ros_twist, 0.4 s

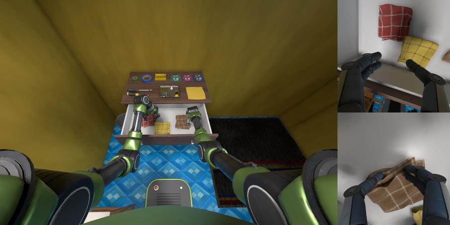R 654 -189 10, -8 5 -100, -96 26 9, 48, tips 0 -32 145, 12 34 146, -12 33 147. L 591 139 163, 3 18 -98, 16 -97 -17, 53, tips 0 36 145, 12 -35 147, -12 -35 147. Base. Head 0 54. Camera 107 0 922, 58 0 -81, 0 -100 0

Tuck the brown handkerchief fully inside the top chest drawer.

right_twist: {linear: {x: 0.005, y: -0.001, z: 0.034}, angular: {x: 0.00, y: 0.00, z: 0.00}}
right_gripper: {position: 0.072}
right_thumb: {thumb_x: 0.000, thumb_y: -0.035, thumb_z: -0.001}
right_index: {index_x: 0.000, index_y: 0.022, index_z: 0.000}
right_middle: {middle_x: 0.000, middle_y: 0.022, middle_z: 0.000}
left_twist: {linear: {x: 0.000, y: 0.000, z: 0.000}, angular: {x: 0.00, y: 0.00, z: 0.00}}
left_gripper: {position: 0.054}
left_thumb: {thumb_x: 0.000, thumb_y: 0.000, thumb_z: 0.000}
left_index: {index_x: 0.000, index_y: 0.000, index_z: 0.000}
left_middle: {middle_x: 0.000, middle_y: 0.000, middle_z: 0.000}
cmd_vel: {linear: {x: 0.000, y: 0.000}, angular: {z: 0.000}}
head: {pan: 0.00, tilt: 0.00}
